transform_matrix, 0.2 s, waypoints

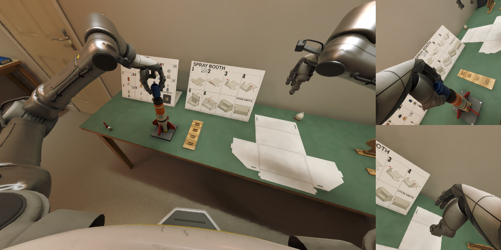R 611 -366 313, 0 -1 -100, 93 -38 0, 52, tips 13 16 134, 26 85 136, 7 85 135, -11 43 71. L 578 184 289, 1 0 -100, -74 67 0, 28, tips 15 -27 134, 26 -71 136, 6 -72 135, -11 -47 60. Base. Camera 133 7 591, 65 6 -76, 9 -100 0
right matrix: 0.379 0.926 -0.005 0.611 0.926 -0.379 -0.006 -0.366 -0.008 -0.002 -1.000 0.313; gripper: 0.052; thumb: 0.013 0.016 0.134; index: 0.026 0.085 0.136; middle: 0.007 0.085 0.135; ring: -0.011 0.043 0.071
left matrix: -0.672 -0.740 0.007 0.578 -0.740 0.672 0.001 0.184 -0.005 -0.004 -1.000 0.289; gripper: 0.028; thumb: 0.015 -0.027 0.134; index: 0.026 -0.071 0.136; middle: 0.006 -0.072 0.135; ring: -0.011 -0.047 0.060
base: 0.000 0.000 0.000

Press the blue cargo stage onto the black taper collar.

right gripper: 0.053
left matrix: -0.677 -0.736 -0.001 0.578 -0.736 0.677 0.001 0.183 0.000 0.001 -1.000 0.285; gripper: 0.014; thumb: 0.017 -0.044 0.130; index: 0.025 -0.062 0.133; middle: 0.007 -0.063 0.132
